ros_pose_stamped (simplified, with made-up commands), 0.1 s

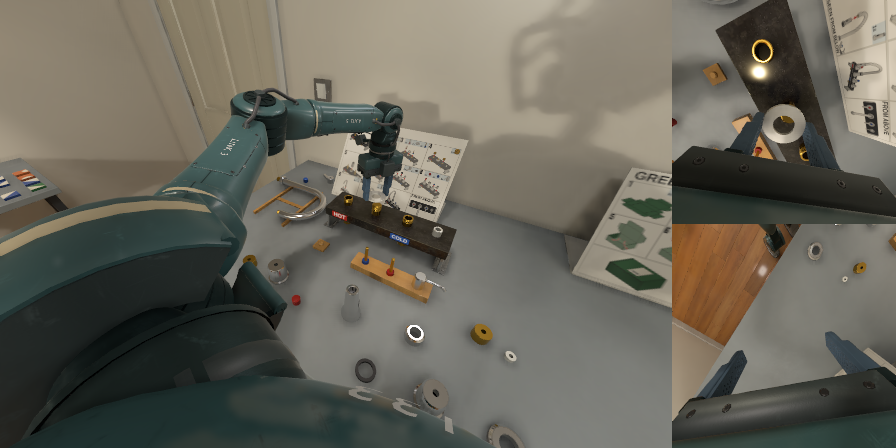R 418 -308 394, 0 1 -100, 42 91 1, 110. L 563 404 164, -1 0 -100, 94 -35 0, 55. Base. Head 47 40. Camera 87 62 532, 52 56 -64, 73 -68 0
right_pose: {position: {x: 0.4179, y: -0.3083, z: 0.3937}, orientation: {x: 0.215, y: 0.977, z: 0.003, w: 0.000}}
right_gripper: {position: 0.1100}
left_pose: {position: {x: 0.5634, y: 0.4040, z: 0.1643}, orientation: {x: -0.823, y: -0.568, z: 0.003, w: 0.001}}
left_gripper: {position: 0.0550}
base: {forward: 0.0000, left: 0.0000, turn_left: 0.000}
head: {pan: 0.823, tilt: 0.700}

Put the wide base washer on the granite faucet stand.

right_pose: {position: {x: 0.4176, y: -0.3081, z: 0.3937}, orientation: {x: 0.215, y: 0.977, z: 0.003, w: 0.000}}
left_pose: {position: {x: 0.5712, y: 0.4007, z: 0.1533}, orientation: {x: -0.795, y: -0.607, z: -0.001, w: 0.002}}
left_gripper: {position: 0.0476}
base: {forward: -0.0002, left: 0.0001, turn_left: 0.000}
head: {pan: 0.821, tilt: 0.699}
